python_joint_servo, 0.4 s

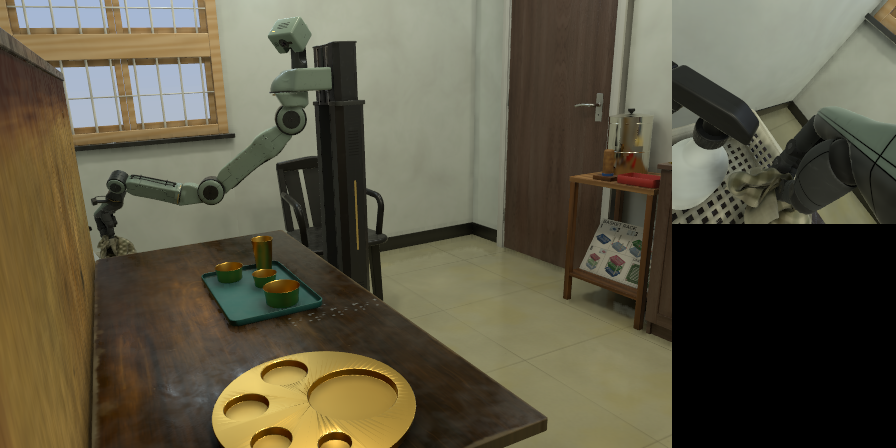R joints 15 47 60 -27 -81 47, 786 -275 656, 0 0 -100, 44 -90 0, 0, tips 11 43 148, 31 57 149, 9 65 150, -13 52 67. Torso joints 364. Base. Camera 719 1914 1185, -37 -89 -25, -92 40 -5
arm.servo_j([0.266, 0.812, 1.045, -0.474, -1.420, 0.819])
arm.gripper.move(0.000)
arm.move_thumb(0.011, 0.043, 0.148)
arm.move_index(0.031, 0.057, 0.149)
arm.move_middle(0.009, 0.065, 0.150)
arm.move_ring(-0.013, 0.052, 0.067)
torso.move(0.364)
base.move(0.000, 0.000, 0.000)

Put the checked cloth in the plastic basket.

arm.servo_j([0.262, 0.790, 0.916, -0.492, -1.283, 0.895])
arm.move_thumb(0.024, 0.081, 0.132)
arm.move_index(0.025, 0.042, 0.142)
arm.move_middle(0.007, 0.047, 0.141)
arm.move_ring(-0.013, 0.052, 0.068)
